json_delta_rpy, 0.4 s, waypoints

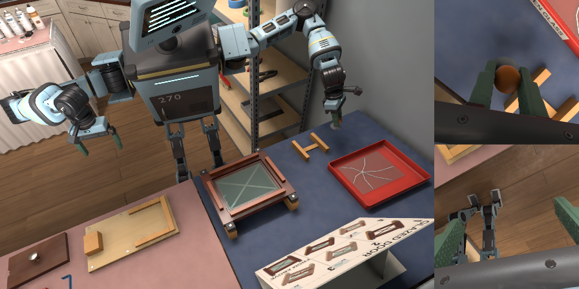R 358 -297 278, 1 0 -100, 0 -100 0, 110. L 308 624 113, 26 20 -94, 70 -71 4, 26. Base. Camera 1036 62 904, -68 4 -73, 18 98 -11

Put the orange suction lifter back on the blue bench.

{"right": {"position": {"x": -0.1, "y": -0.6, "z": -0.5}, "rotation": {"roll": -0.1, "pitch": 0.4, "yaw": 0.0}}, "left": {"position": {"x": -35.1, "y": 87.6, "z": -10.0}, "rotation": {"roll": 2.7, "pitch": 0.8, "yaw": 5.5}, "grip": 0.00}, "base": {"forward": -0.2, "left": 0.0, "turn_left": 0.0}}
